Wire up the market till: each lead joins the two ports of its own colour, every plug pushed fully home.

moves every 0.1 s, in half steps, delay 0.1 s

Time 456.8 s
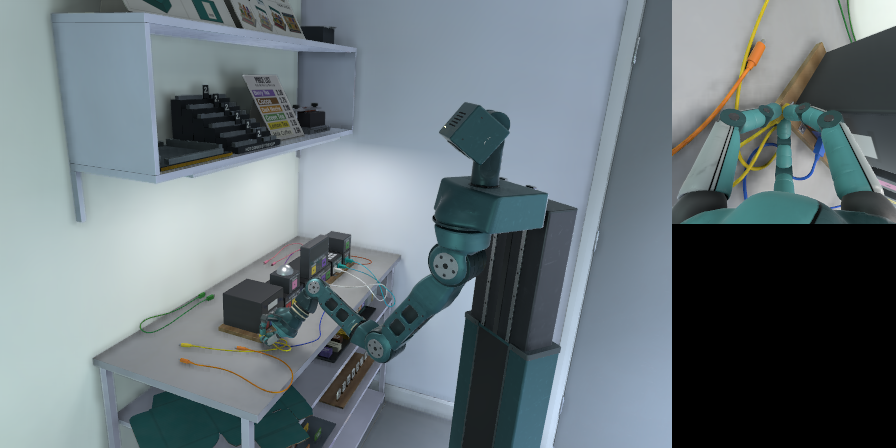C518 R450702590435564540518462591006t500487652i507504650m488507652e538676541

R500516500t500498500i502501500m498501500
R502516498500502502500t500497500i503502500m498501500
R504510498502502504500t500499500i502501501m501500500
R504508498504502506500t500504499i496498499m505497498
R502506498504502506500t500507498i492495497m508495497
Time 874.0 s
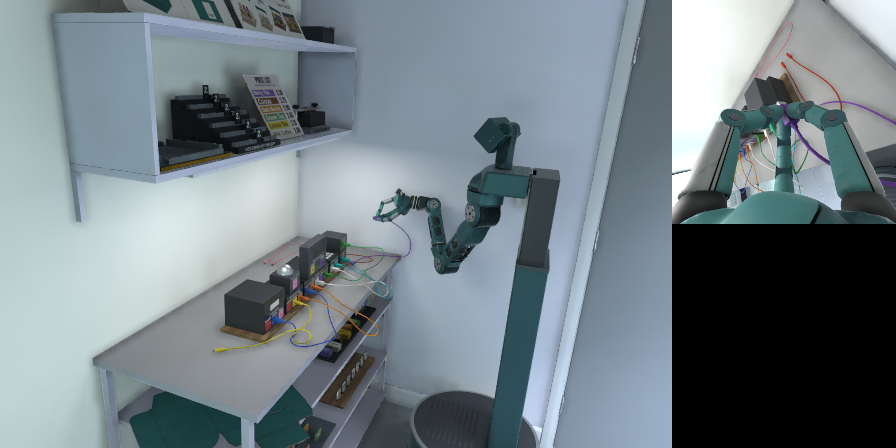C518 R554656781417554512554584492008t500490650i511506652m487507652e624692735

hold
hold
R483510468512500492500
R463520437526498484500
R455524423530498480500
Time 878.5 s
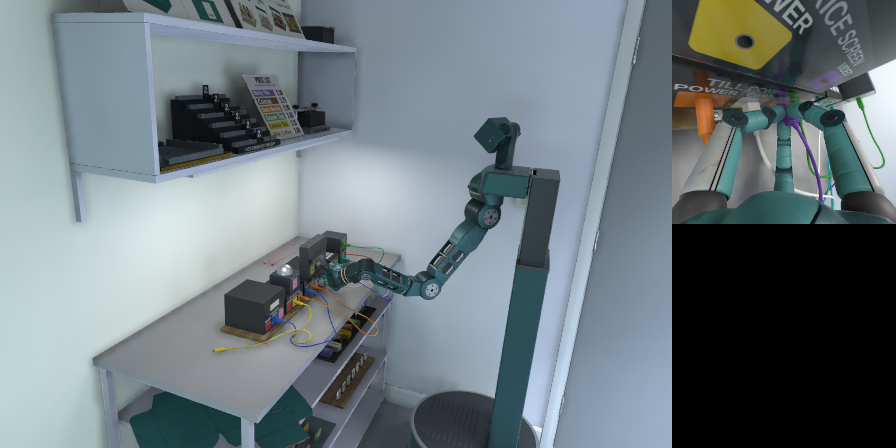C518 R495696695461535585580468550007t500492650i511506652m487507652e591691673

R500502500498488506500
R502504500496476512500
R506506502494470516500
R506506502494470516500
R504508502496470516500
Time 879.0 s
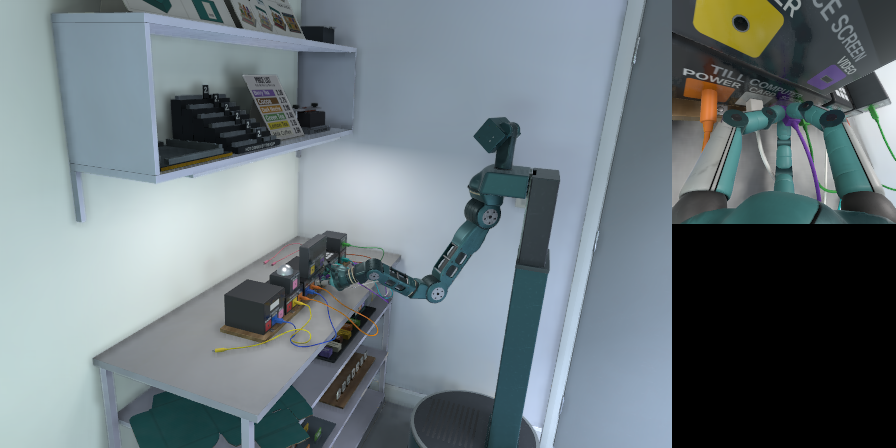C518 R495697695444534575573477565006t500492650i511506652m487507652e599697677

R502508502496470516500
R504508504494470514500
R504510504494470514500i492495496
R504510504494470514500
R504510504496472514500
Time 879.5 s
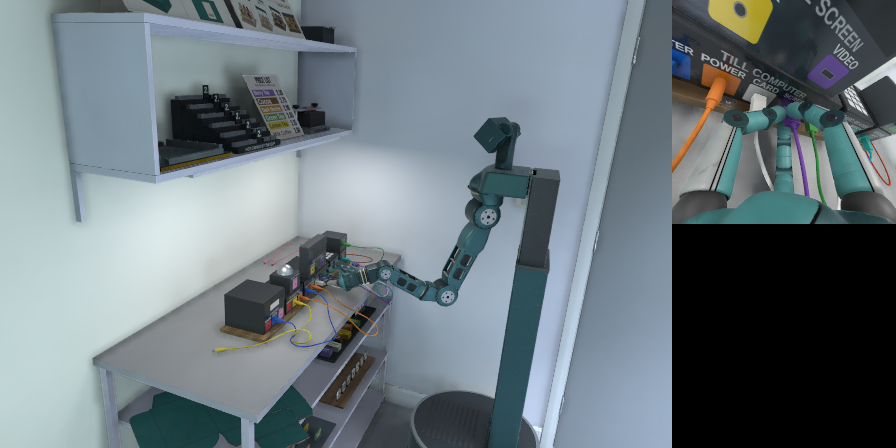C518 R496698695421528555554490583006t500493649i511506652m487507652e611703684

R500506504498484510500m509495496
hold
R498500500
hold
hold
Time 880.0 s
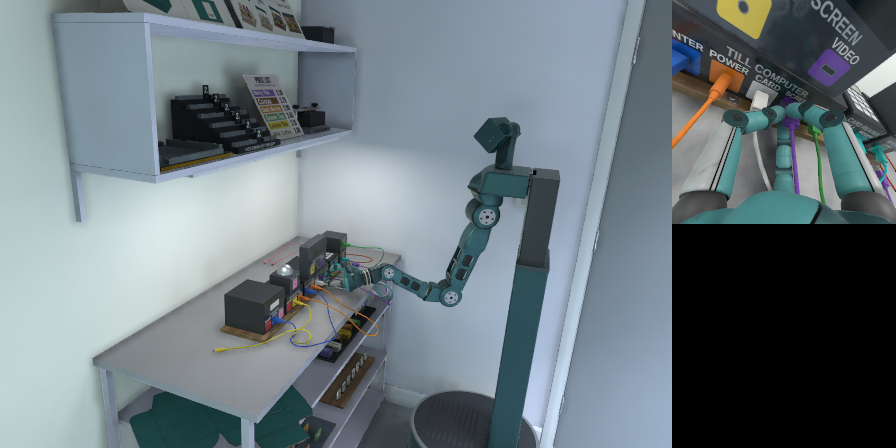C518 R497699695415524546546495589006t500493650i510506652m487508652e616705687

hold
hold
hold
R498508500
R498512500498500500500t500504497i487492492m514492492
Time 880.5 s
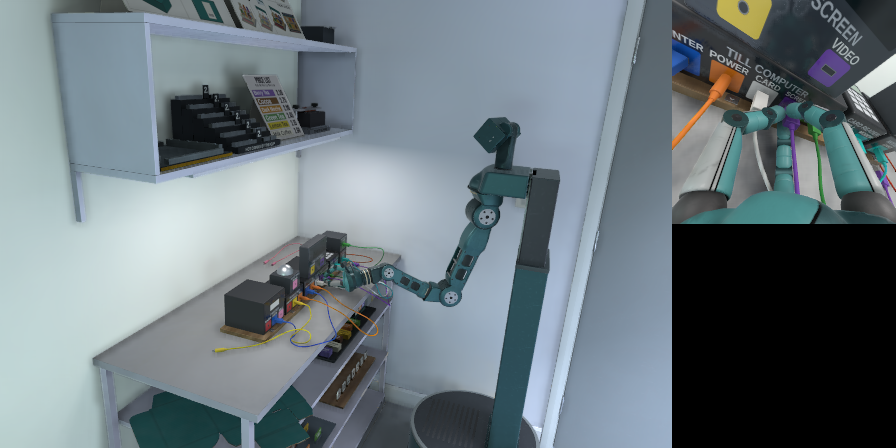C518 R496699695415524546546495588006t500493650i510506652m487508652e616705687

R498508500494500502500t500509495i481489488m520488488
R496502498488500504500t500509495i480489487m521488487
R496500500
R498500504498498500500
R498504506508498496500
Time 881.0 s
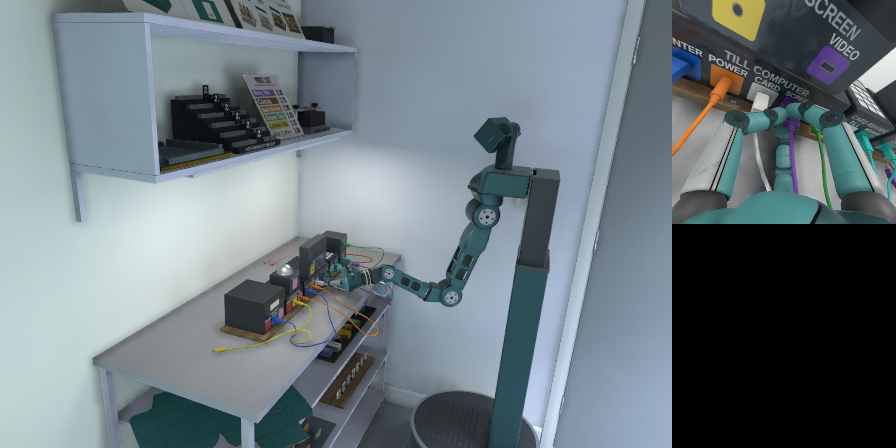C518 R496699695414525545546501589003t500495648i510506652m487507652e617705687

R498508506514500494500
R496510502514500494500
R494510500512500494500
R492508498
R492504498498500498500
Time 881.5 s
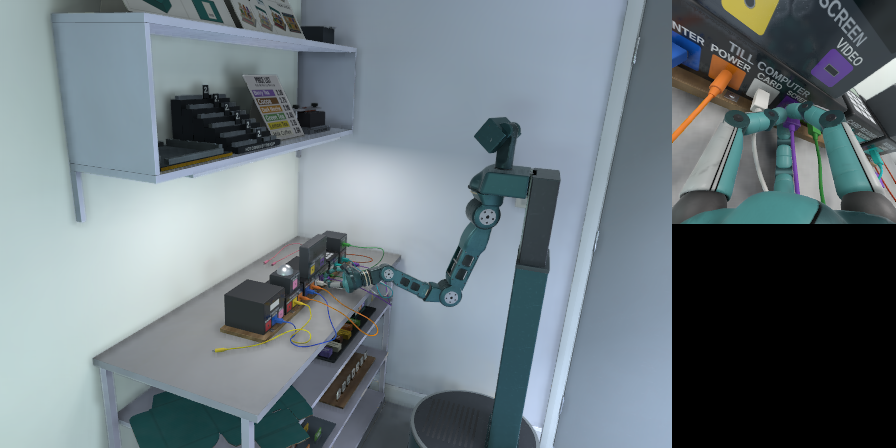C518 R496699695415522547546490588003t500496648i510506652m487507652e616705687

R494500502490500502500
R494500504488500504500
R494502504
R494506504500500500500
hold
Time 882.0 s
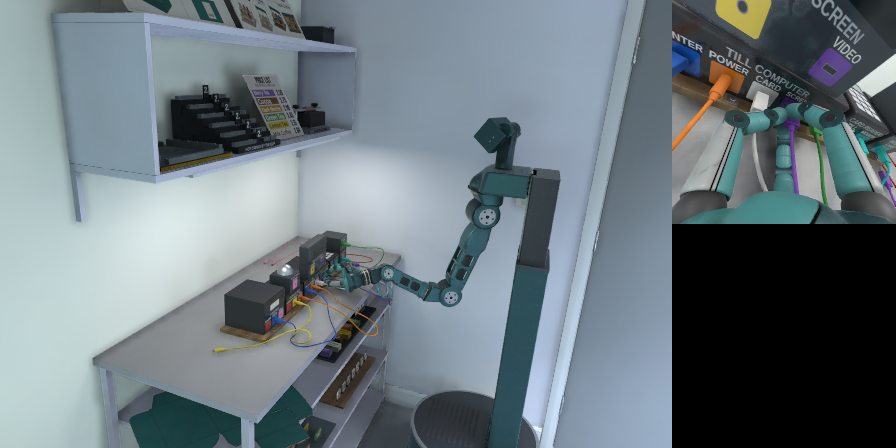C518 R496699695414524546546496588003t500496648i510506652m487507652e616705687

hold
R492508506500504498500t500510494i477487484m524486484
R490508506500510498500t500517488i468482473m533481473
R488508508t500518487i467481472m534480472
R486510510i467481471
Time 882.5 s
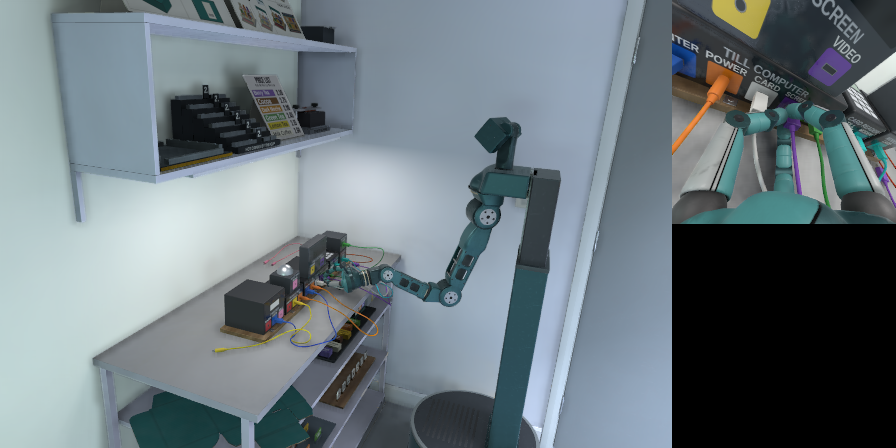C518 R496699695416523550550495586002t500497647i510506651m488507652e615704686

hold
hold
R484512512
R482514514
hold
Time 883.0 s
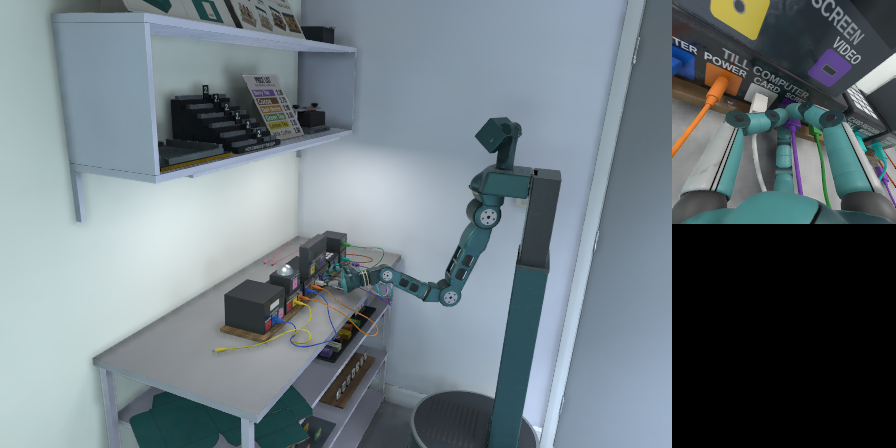C518 R495699696416523550550495586002t500497647i510506651m488507651e615704686

hold
R482516516
R482518518
hold
hold
R482520520
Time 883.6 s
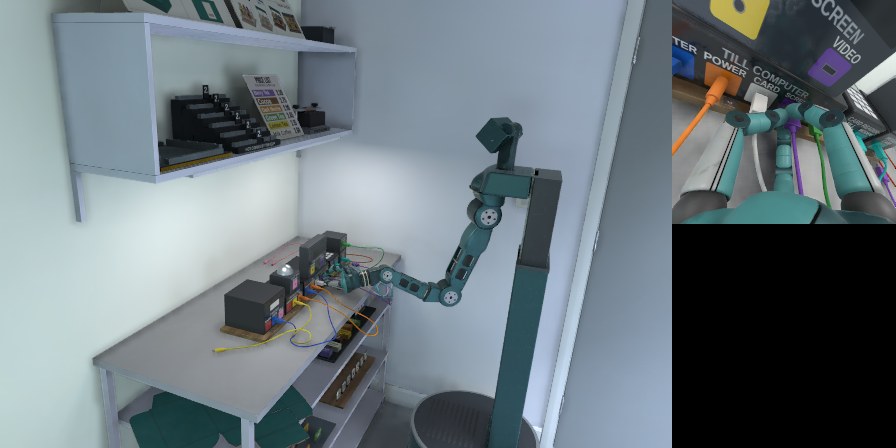C518 R495699696416523550550495586001t500497647i510506651m488507651e615704686

R482524520
hold
R484522518
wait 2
R482524518
R482526518
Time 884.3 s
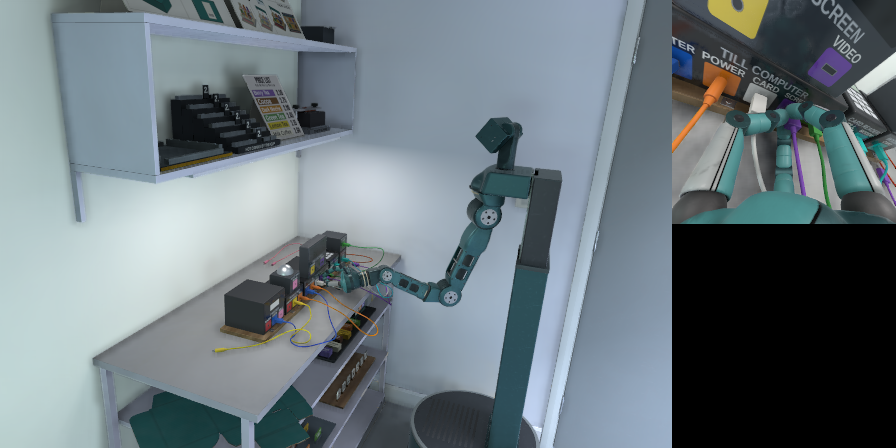C518 R495699696416522550550495586001t500498646i510506651m488507651e615704687

hold
R482526518498502494500
hold
hold
R482528520
R480530520
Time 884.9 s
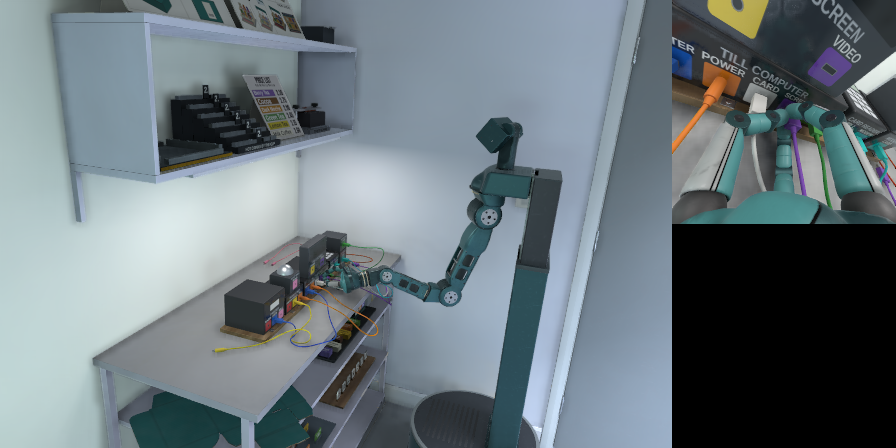C518 R495699696416521550550495586001t500498646i510506651m488507651e615704686

hold
hold
R478530520
R476532520
hold
R476532520
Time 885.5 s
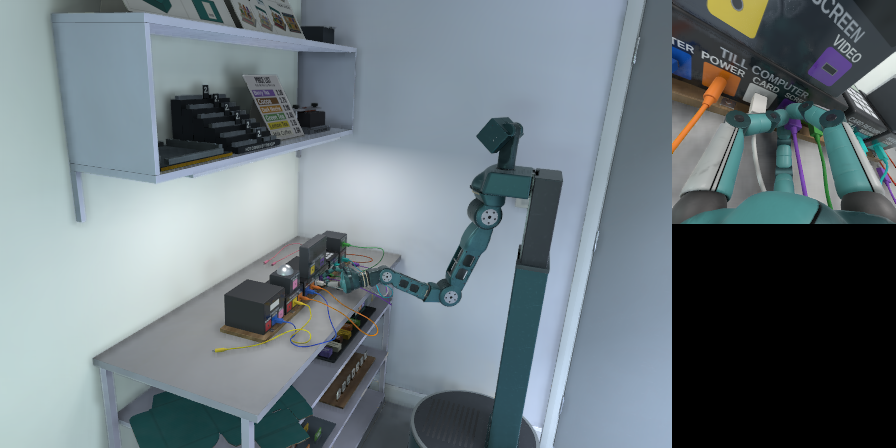C518 R495699696416521550551496586001t500499646i510506651m488507651e615704686

hold
hold
R482522516t500512492i470482475m530482476
R486514510t500500499i484491489m517490489
R490506506t500485505i502501499m500500499
R492500504t500480506i509505501m493504501
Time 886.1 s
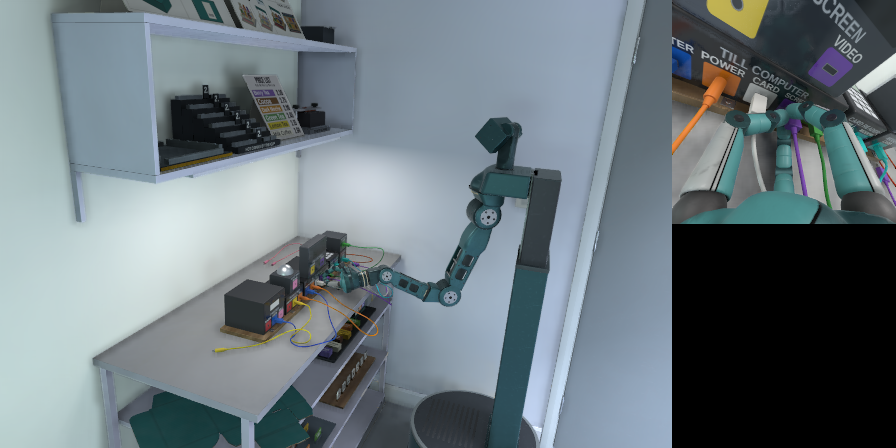C518 R495699696417523550551495586002t500498646i510506651m488507651e615704686

R494500504t500477507i510506502m493504501
R494500500498500496500t500476508i509505502m493504501
R490502496498500494500t500476508i503502501
R488504494498502492500t500477507
R490504494498502492500t500477507i499499500
